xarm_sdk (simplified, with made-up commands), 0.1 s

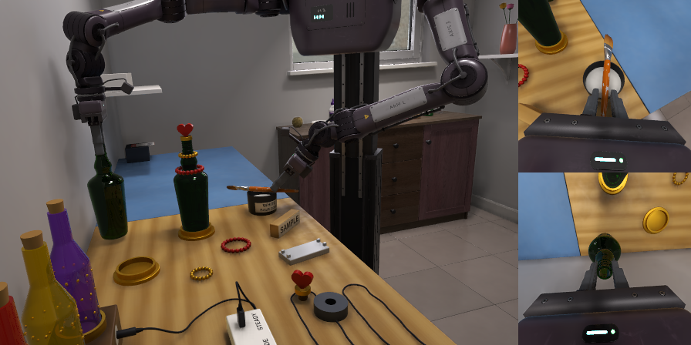R 569 -475 251, 0 -1 -100, 72 70 0, 26. L 233 -153 81, 17 -66 -73, -97 -24 0, 22. Base. Camera 1203 327 429, -84 -47 -27, -47 88 -6
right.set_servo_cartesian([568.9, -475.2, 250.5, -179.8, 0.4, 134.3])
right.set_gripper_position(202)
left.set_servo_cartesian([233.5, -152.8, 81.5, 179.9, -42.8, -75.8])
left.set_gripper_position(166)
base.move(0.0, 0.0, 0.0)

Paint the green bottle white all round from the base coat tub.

right.set_servo_cartesian([568.9, -474.0, 258.2, -179.9, 0.3, 134.3])
right.set_gripper_position(0)
left.set_servo_cartesian([238.8, -174.2, 79.5, 180.0, -45.2, -75.8])
base.move(0.0, 0.1, 0.0)
